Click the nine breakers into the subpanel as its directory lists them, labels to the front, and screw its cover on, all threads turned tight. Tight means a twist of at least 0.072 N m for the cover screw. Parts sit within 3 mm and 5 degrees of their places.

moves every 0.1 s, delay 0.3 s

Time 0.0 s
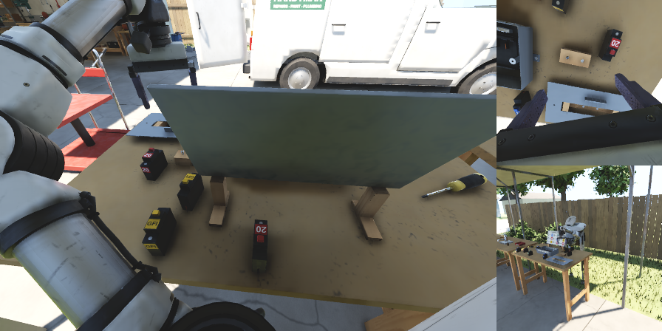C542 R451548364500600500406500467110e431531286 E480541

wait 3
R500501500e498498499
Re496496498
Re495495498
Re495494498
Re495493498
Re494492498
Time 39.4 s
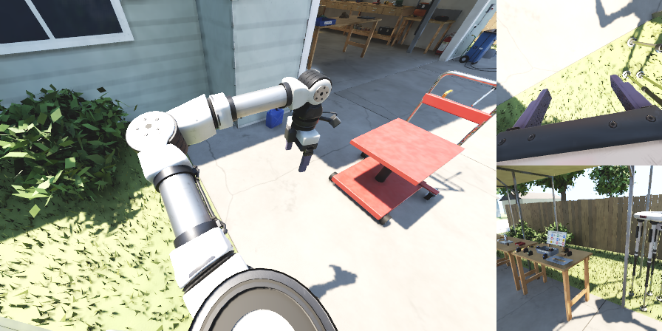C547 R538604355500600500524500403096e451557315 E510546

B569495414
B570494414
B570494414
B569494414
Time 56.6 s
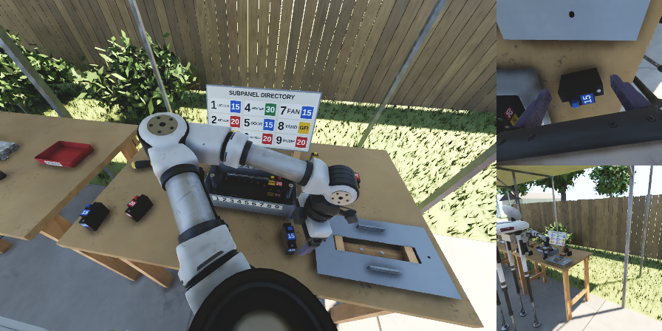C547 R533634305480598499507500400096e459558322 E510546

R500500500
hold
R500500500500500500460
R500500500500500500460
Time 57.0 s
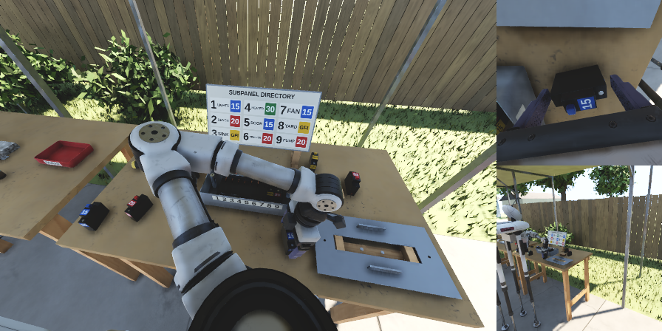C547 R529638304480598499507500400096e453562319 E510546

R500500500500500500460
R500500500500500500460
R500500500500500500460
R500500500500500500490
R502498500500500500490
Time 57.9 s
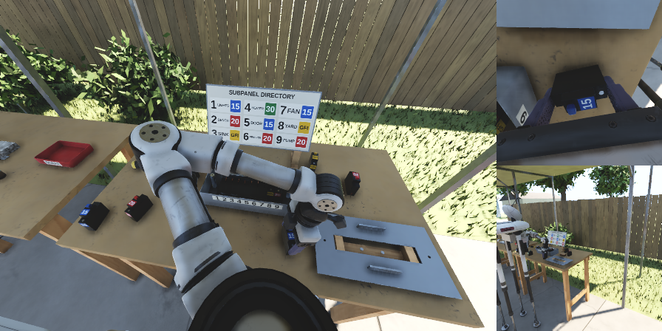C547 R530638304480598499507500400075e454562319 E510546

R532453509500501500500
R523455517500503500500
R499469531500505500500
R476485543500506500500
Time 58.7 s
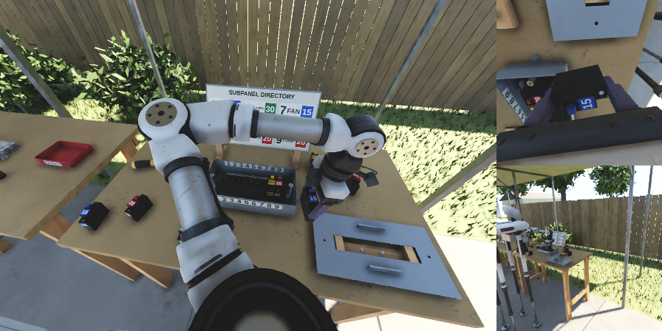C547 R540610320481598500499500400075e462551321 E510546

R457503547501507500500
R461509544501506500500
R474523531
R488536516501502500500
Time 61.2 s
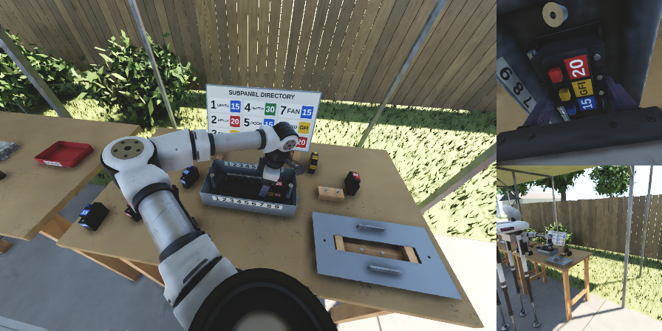C547 R514635351482598503483500401075e443566312 E510546

hold
R500498499
hold
hold
R500491500
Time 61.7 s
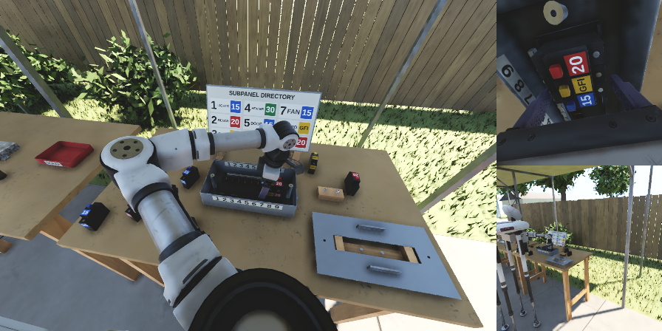C547 R514634352482598504483500401096e443565312 E510546

R500475500
R509463501500493500500
R524458501499481499500
R540467503500467498500
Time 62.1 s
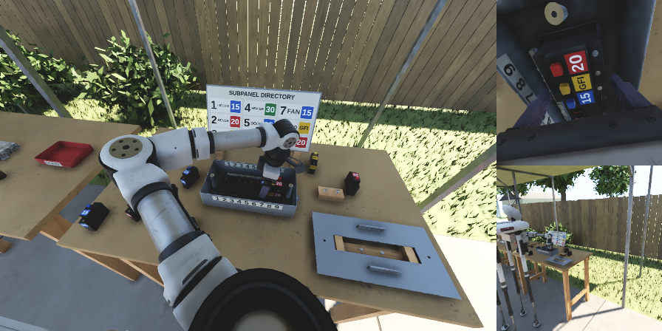C547 R514631351482598503483500401096e443565312 E510546

R550485503500455497500
R553499503501448497500
R550504503501445497500
R547503503502445498500
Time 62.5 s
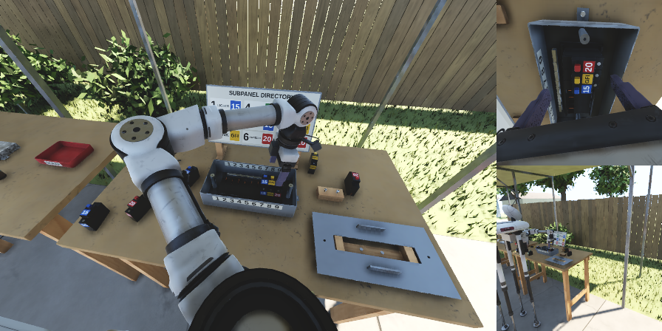C547 R526616352484599497517500402096e450557316 E510546

R545503504503445498500e527498512
R544503504504445498500e526497510
R542503504504445499500
R542502504504445500500
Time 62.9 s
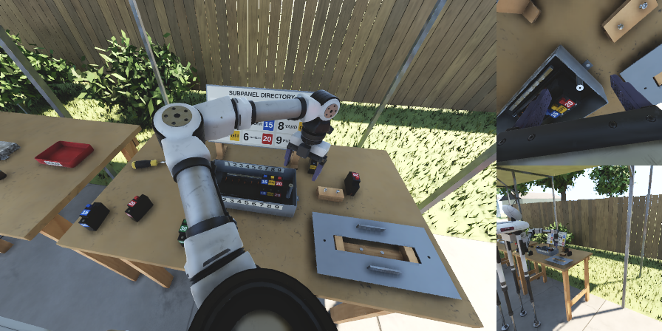C547 R547617353493599490582500443096e466555324 E510546

R543503505504445500500
R544503505503445501500
R546502506503445502500e541500508
R550503506503446502500e546506508
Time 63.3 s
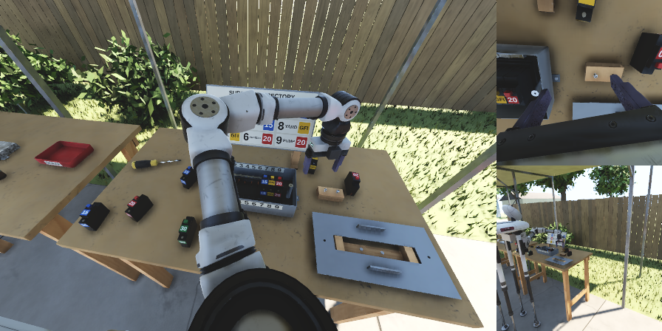C547 R565618355501600493598501520096e478552328 E510546

R554505506502447502500e554505505
R551503505501457502500e554502501
R541502504501474502500e544502498
R526501502501488501500e529505499
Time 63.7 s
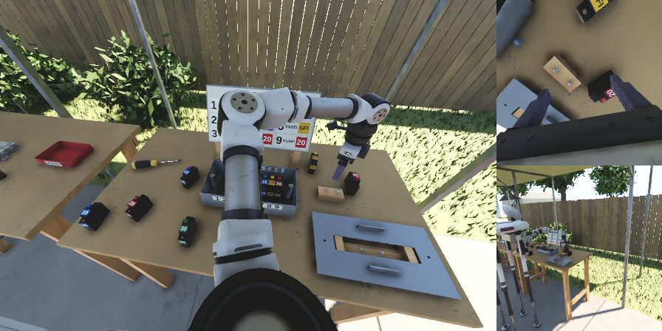C547 R585620357502600498554500584096e496551331 E510546

R511501501e511502499
R502500501e501501500
Re498500500
hold
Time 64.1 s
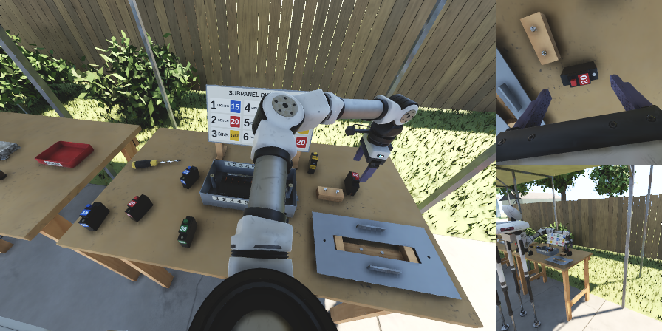C547 R601621358499600499522501597096e514552331 E510546

R500506499
R501517498
R502528498
R502533498
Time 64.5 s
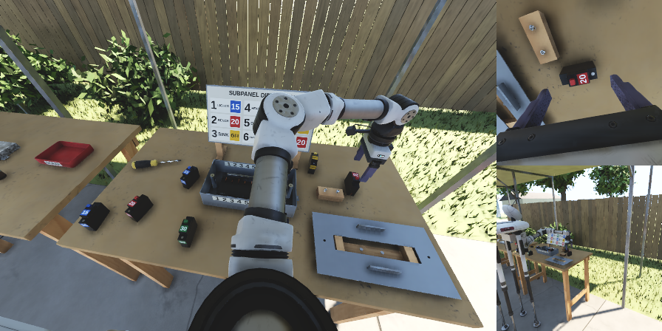C547 R601621358500600500523500597096e515553331 E510546

R502532499
R501527499
R500518500
R499509500
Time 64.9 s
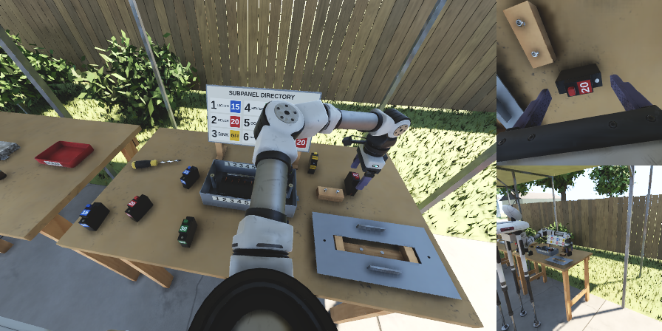C547 R601632357500600500523500597096e516557332 E510546

hold
hold
R500499500500500500460
R500499500500500500460
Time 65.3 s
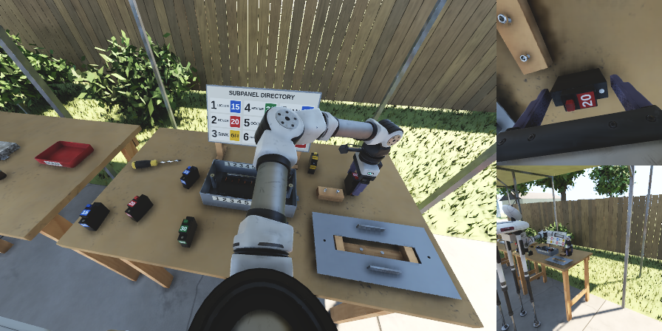C547 R601639357500600500523500597096e516561333 E510546

R500500500500500500460
R500500500500500500460
R500500500500500500460
R500500500500500500490
R500497500500500500490
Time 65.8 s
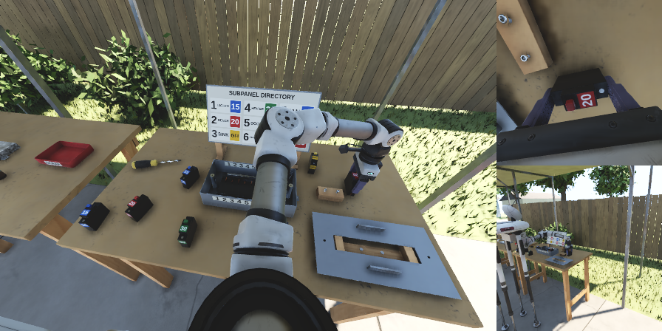C547 R601639357500600500523500597076e516561333 E510546

R500484500500500500490
R500468500500501499500
R499452500500503500500
R495445500500507500500
R479451499500519500500
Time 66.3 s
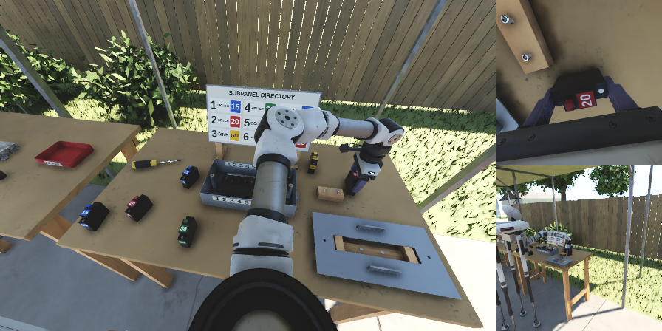C547 R601636357500600500523500597075e516560332 E510546

R460463498500533500500e459487499
R446480497500544500500e445505503
R441493497500551500500e440512501
R442500497500553501500e443512497
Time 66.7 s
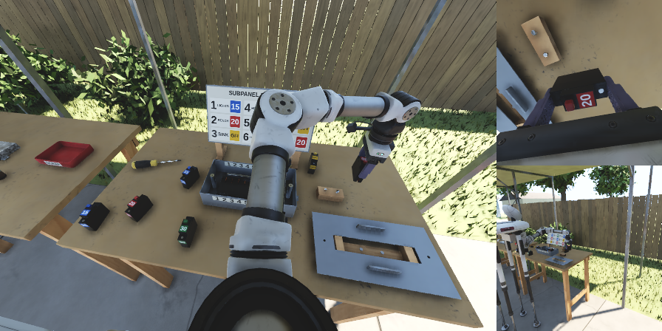C547 R598616357500600500536500593075e511550330 E510546

R445501497500554501500
R448501497500554501500
R449500497500554500500
R450500497500554500500e454507484
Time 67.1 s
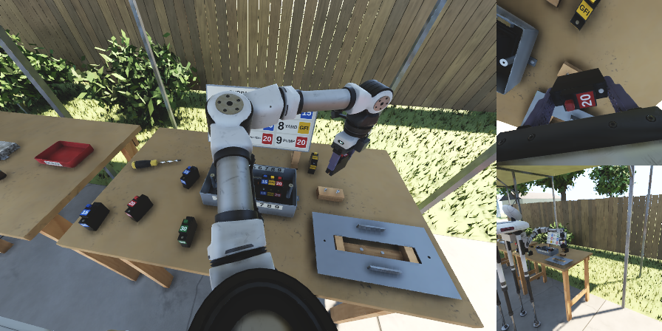C547 R574610356500600501588499548075e487552330 E510546

R450500497500554500500e457507482
R450500497500553501500e458509480
R448500497500553500500
R445500497500554500500
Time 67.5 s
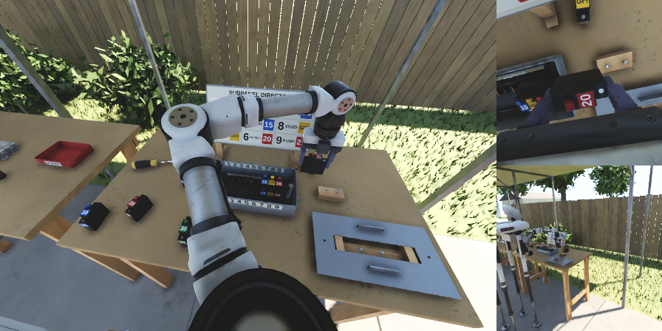C547 R553611355501600501596500471075e466556325 E510546

R442500497500553500500
R440503497500549501500
R442508497500543501500
R460522497500531501500
